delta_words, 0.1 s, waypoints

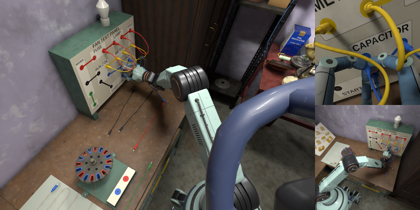R -160 658 809, -84 11 54, 41 77 49, 6, tips 0 -10 130, 11 3 133, -11 3 133. Base. Camera 852, 4 77 63, 100 -5 0

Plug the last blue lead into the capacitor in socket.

R right 8 near 4 tipaway 0 close 6t500505497i486495491m515494489 B500500500
